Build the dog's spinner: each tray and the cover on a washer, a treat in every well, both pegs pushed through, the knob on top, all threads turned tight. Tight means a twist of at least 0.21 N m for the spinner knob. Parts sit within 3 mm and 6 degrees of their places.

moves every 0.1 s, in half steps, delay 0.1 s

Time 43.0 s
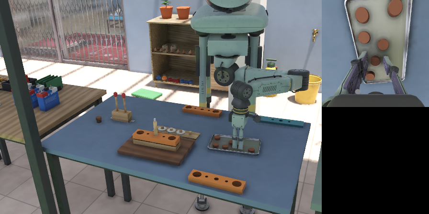C525 R572700579500600500544500590039e648649627

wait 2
R500498500500500500483
hold
R500500500
hold
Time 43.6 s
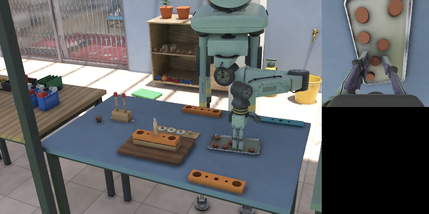C525 R572700579500600500544500590033e648649627

hold
hold
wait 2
R500484500
R496464500
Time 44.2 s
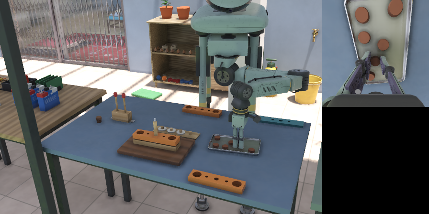C525 R572700579500600500544500590024e648649627

R470444500
R443436501e460456460
R418440501e443452446
R402450500e430456440
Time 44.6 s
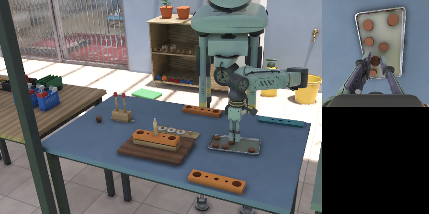C525 R566689579500600500544500590024e644643623

R394460499500498500500e422462438
R395468500e418468442
R391472500e411470445
R390474502
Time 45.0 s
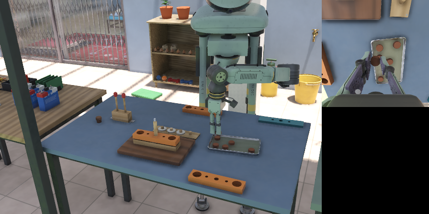C525 R544680579500600500543500590024e628635610

R388476501
R388480501499498502500e403480461
R391488500e403482468
R394494499e402486475
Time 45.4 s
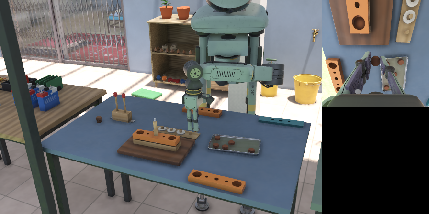C525 R520675580501600500542499591024e607630600

R402508500
R420520500
R450526500
R478526499
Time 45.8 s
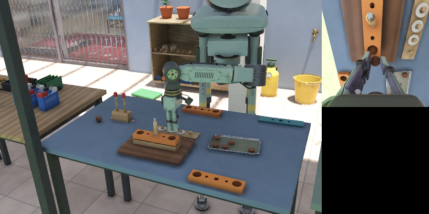C525 R500676580501600500542499591024e588629595

R496516500
hold
hold
hold
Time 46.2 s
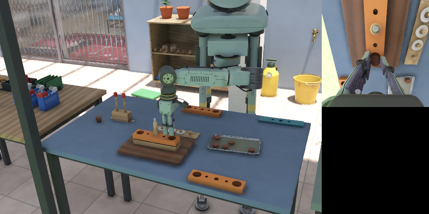C525 R497679580500600500542500591024e585631594

R501512498
R499524497e501506498
R498528499
R500522500
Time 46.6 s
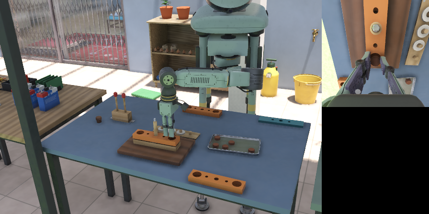C525 R497682580500600500542500591024e586632594

R502512501
R500504500500498500522
hold
R500500500
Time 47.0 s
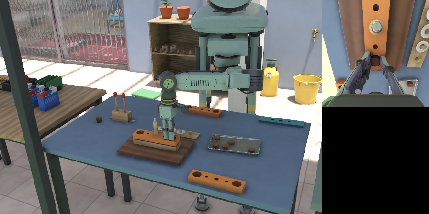C525 R497685580500600500541500591025e586633594

hold
hold
hold
hold
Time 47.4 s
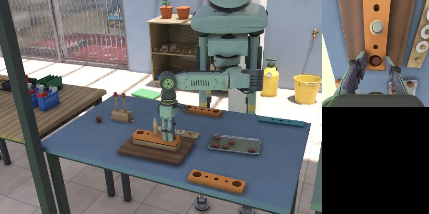C525 R497685580500600500541500591046e586633594

hold
R499496493
R499490486
R495492475
R495498468
R496508473
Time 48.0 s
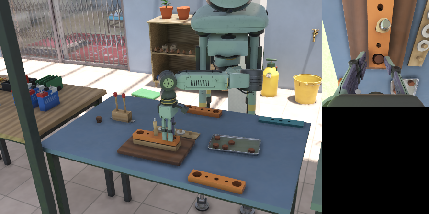C525 R497683577500600500541500591046e585633594

R498514487
R499514497
R498510499
R500504500e497494501
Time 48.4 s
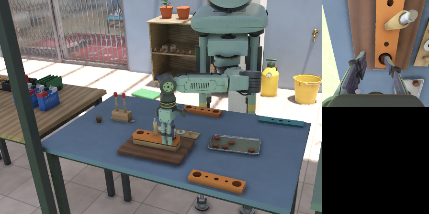C525 R496686573500600500541500591046e584635593

hold
R500500500
R498500499
R497500496
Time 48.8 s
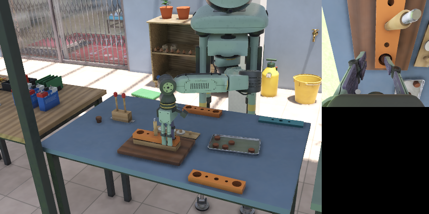C525 R496686573500600500541500591046e584634593

hold
hold
R500500500
R500492500
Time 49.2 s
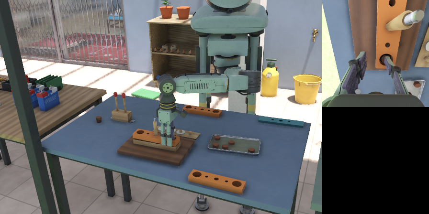C525 R496686573500600500541500591046e583634593

R500482504
R503482520
R507488533
R508494532
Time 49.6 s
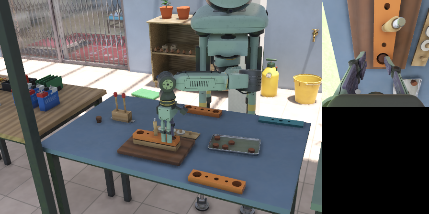C525 R496683575500600500541500591046e584633594

R506496523
R502498513
hold
hold
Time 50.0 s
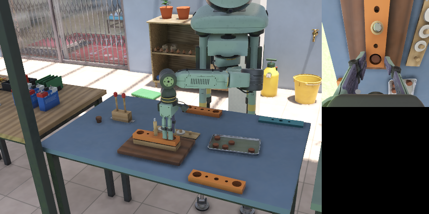C525 R497682579500600500541500591046e586633594

hold
R506488501500498500500e504486505
R517476502500492500500
R541476504500480500500
R562486506500468500500
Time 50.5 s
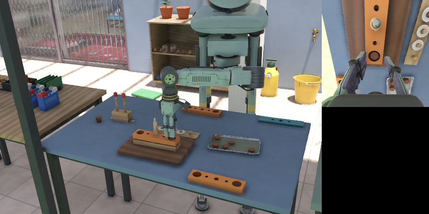C525 R500679580500600500537500593046e587630595

R575498509500462500500e574490519
R575506509500462500500e574488524
R576512507503462499500
R578516508503460499493
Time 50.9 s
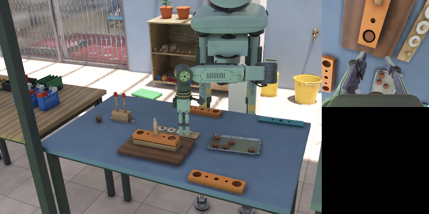C525 R515679581500600499511501599046e601628599

R576516507501460498500
R575516509501462498500e568496534
R575516509500462500500e568496539
R576516507500462500500e568502542
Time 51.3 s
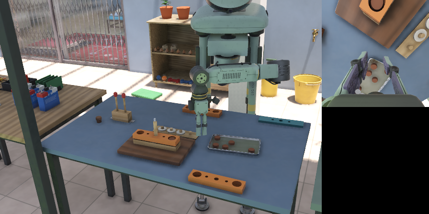C525 R531683583500600500482500598039e617628605

R574516506502462501500e561504542
R575518509503462499500e559500546
R575518509501464498500e556500548
R575516509501462498500e555504550
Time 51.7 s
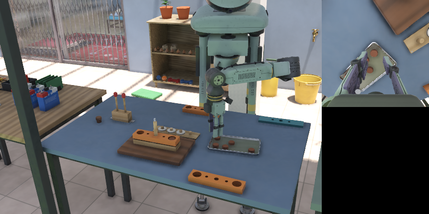C525 R548686585500600500455500589039e631629615

R569514508500466500500e549504549
R561514506500470500500e542502545
R544510503501478498500
R529506502501484498500
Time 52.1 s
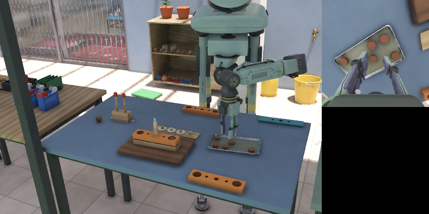C525 R562690586500600500435500576039e642629625

R512504502
hold
R500500500
hold
R500500500
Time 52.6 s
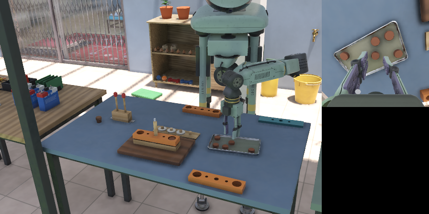C525 R564690586500600500431500573039e644630628

R500510500
R500522500
R498534499
R498540499
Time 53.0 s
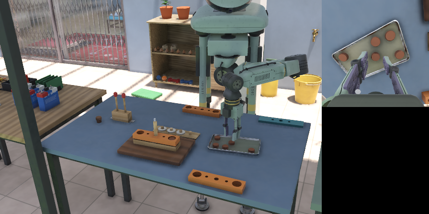C525 R564693586500600500431500573039e644631628

R500536500
R502522501e502504501
R500510500
hold
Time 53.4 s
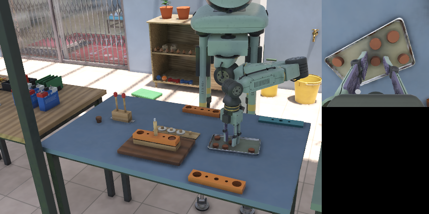C525 R564700586500600500431500573039e645634627

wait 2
R502500501500500500483
hold
R500500500
hold
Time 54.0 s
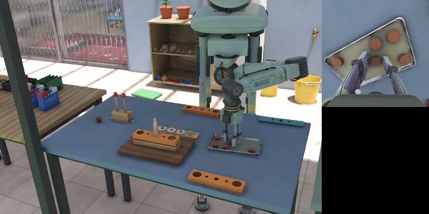C525 R564700586500600500431500573035e645634627

hold
hold
hold
hold
R500484500
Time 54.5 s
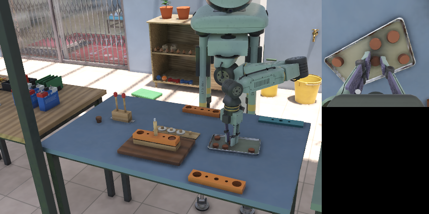C525 R564700586500600500431500573024e645634627

R496464500
R474440502500504500500
R448426504500510500500e464460474
R424424507500516500500e445456459
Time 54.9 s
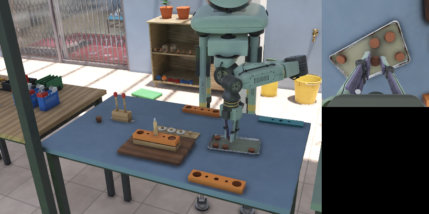C525 R562693587500600500432500573024e643631626

R409434508500518500500e432460450
R402444509500518500500e426474444
R399448509500518500500e417498435
R398454508502520501500e413504437
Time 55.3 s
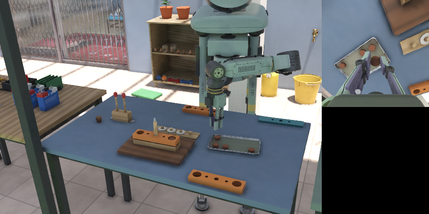C525 R544678588500600500442501581024e629623616

R398458508502520501500
R397458510500520500500
R397458510499520502500e403476468
R398458508499520502500e401476476
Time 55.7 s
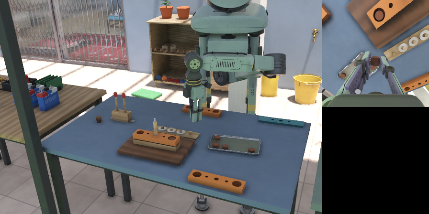C525 R522668590501600500454500589024e609621604

R395458509499520502500e399478482
R395458509499520502500e393480488
R398460508499520502500e395484493
R395466509499520502500e392488498
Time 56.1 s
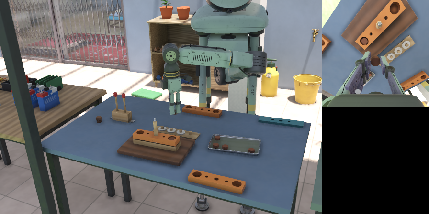C525 R499659592500600500468500595024e587616600

R393476508499520502500e391492505
R391500509499520502500
R398528508497520501500
R417562505497516501500
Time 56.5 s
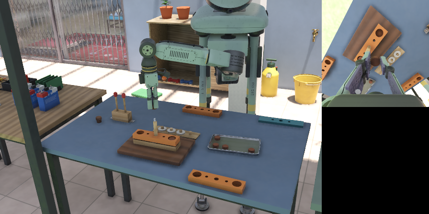C525 R476654594500600501483499598024e563615601

R441586504499512502500e454540493
R465594502e479540489
R482588499499502502500e496538486
R495566497
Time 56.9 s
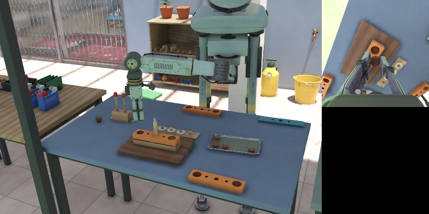C525 R462669596501600500492500600024e551623600

R501540498
R503518499
hold
hold
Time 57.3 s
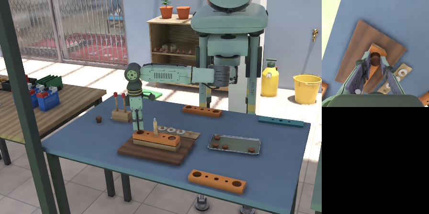C525 R462679596500600500492500600024e551628598

R500500500
R500502500
R498512499
R498522499
R498526499
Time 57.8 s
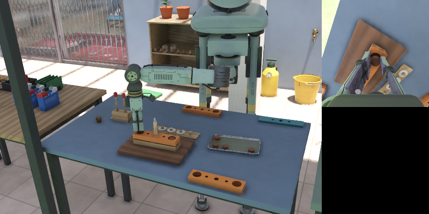C525 R462681595500600500492500600024e552629598

R498522499
R500514500
R500504500500502500522
R500500500
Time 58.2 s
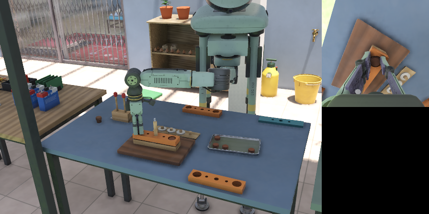C525 R461685595500600500492500600024e551631597

R500500500500500500500
hold
hold
hold
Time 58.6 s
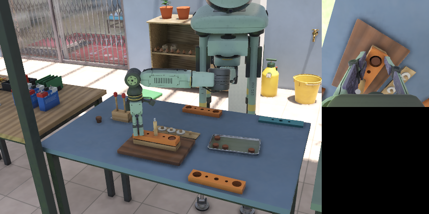C525 R461685595500600500492500600046e551631597

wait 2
R500484500e500486504
R500466500e501478507
R503440504e499470511
R506418506500502500500e500462513
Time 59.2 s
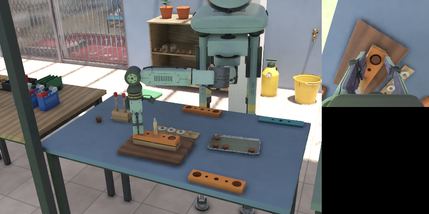C525 R461681595500600500492500600046e551629598

R517406514500504500500e509456514
R531414526500506500500e522458510
R552448539500512500500e545470501
R567490552501516498500e566488492
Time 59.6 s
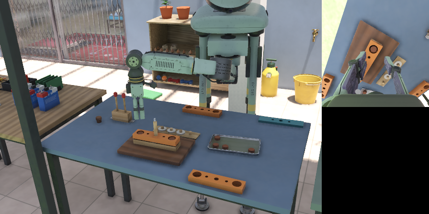C525 R465663598500600500495500600046e554620600

R573532555501516498500e569508485
R567556552501516498508e569520483
R563572548503514499500e560530482
R558574545503514499500e551532485
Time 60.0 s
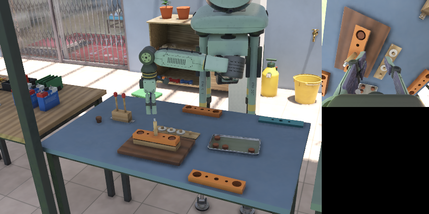C525 R479667609500600499507501600047e568620598

R558580548503514499500e551534486
R557574547501512498500
R550564538500512500500
R542554532500510500500
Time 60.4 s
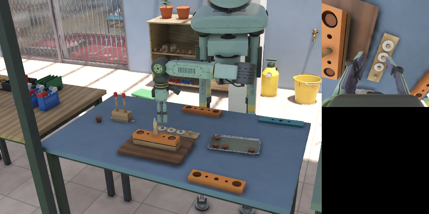C525 R492683619500600499516501599054e579627595

R531540523503506499500
R519524515503504499500
R508510507
hold
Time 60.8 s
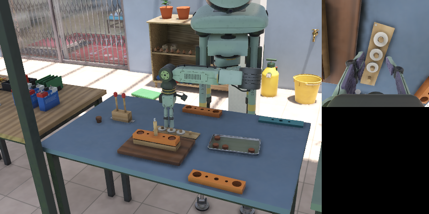C525 R498692624500600500522500598054e584631594

hold
R500500500
R500502500
R500510500
R500520500
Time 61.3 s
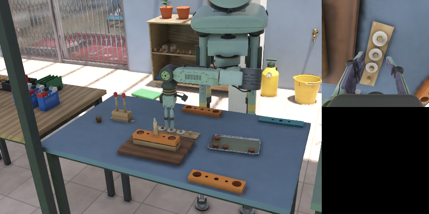C525 R499692625500600500522500598054e584632594

R500532500e498504499
R500540500e496508498
R500532500e497514496
R500520500
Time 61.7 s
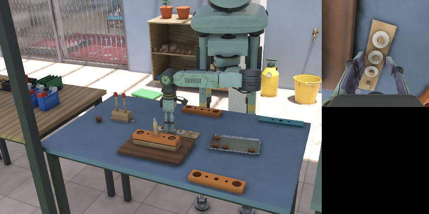C525 R499698625500600500522500598054e584633594

R502510501
hold
hold
hold
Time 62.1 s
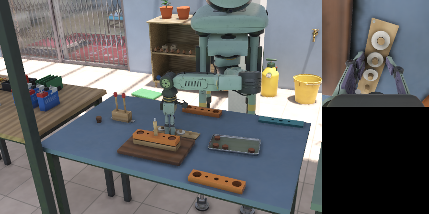C525 R499701625500600500522500598054e583635593

R501498498500500500482
hold
R500500500
hold
hold
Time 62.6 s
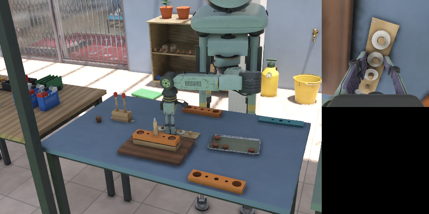C525 R499701625500600500522500598041e584635593

hold
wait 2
R500486500
R498468499
R498440495
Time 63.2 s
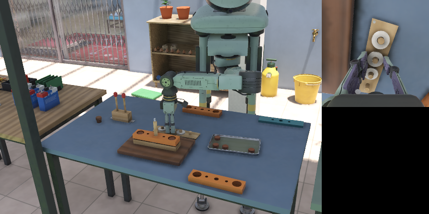C525 R499699625500600500522500598040e584635593

R495416488e501460512
R488404475e495456513
R482408463e489462512
R474418447500498500500e484470509
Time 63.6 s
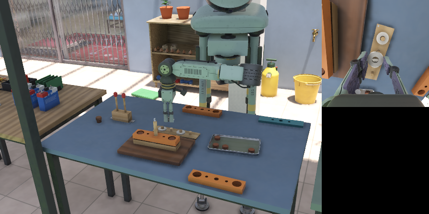C525 R497682621500600500522500598040e584628595

R468424437e476474507
R464430428498498499500e469478506
R463442425498498499500e465482506
R462448418e460484506
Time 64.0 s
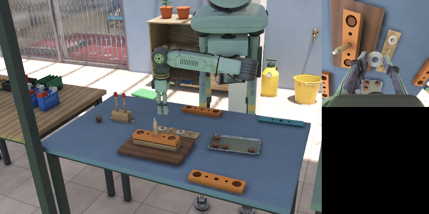C525 R490666607500600501521499598040e579622597

R461454417497496501500e456488506
R463478425e458498502
R470502438e466506500
R481516460e481510497
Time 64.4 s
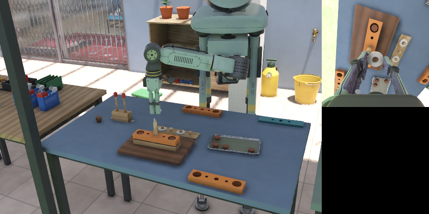C525 R482658591500600500519500598040e570620598

R492522482e493508496
R497516496500500500500
hold
hold
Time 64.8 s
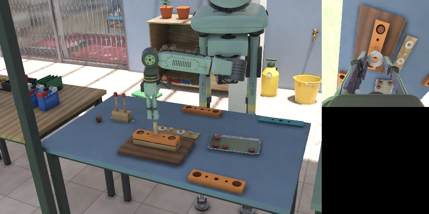C525 R481662587500600500518500598040e568622597

R500500500
R500502500
R501512498
R503524499
R501534498
R500542500
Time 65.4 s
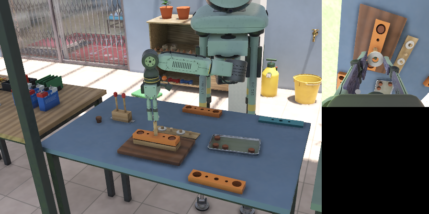C525 R481664587500600500519500598040e568623597

R500554500
R500562500e509524491
R500564500e511524492
R500556500e508524493
